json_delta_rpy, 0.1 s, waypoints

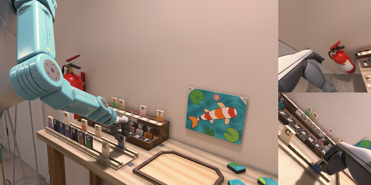R 169 -481 59, 17 -12 -98, 81 -55 21, 4, tips 15 36 124, 21 56 125, 4 55 126. L 409 -20 442, 0 0 -100, -100 0 0, 96, tips 15 12 123, 21 -106 124, 4 -106 125. Base. Camera -699 -619 489, 96 8 -26, 9 -100 3

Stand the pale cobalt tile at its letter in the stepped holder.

{"right": {"position": {"x": 0.1, "y": 0.2, "z": 9.3}, "rotation": {"roll": 0.2, "pitch": -0.1, "yaw": -0.3}, "grip": 0.00, "thumb": {"thumb_x": 1.7, "thumb_y": 16.3, "thumb_z": -5.9}, "index": {"index_x": -0.9, "index_y": -10.1, "index_z": -3.9}, "middle": {"middle_x": 0.3, "middle_y": -6.9, "middle_z": -2.7}}, "left": {"position": {"x": -0.3, "y": -0.3, "z": -0.5}}, "base": {"forward": -0.2, "left": 0.3, "turn_left": 0.0}}
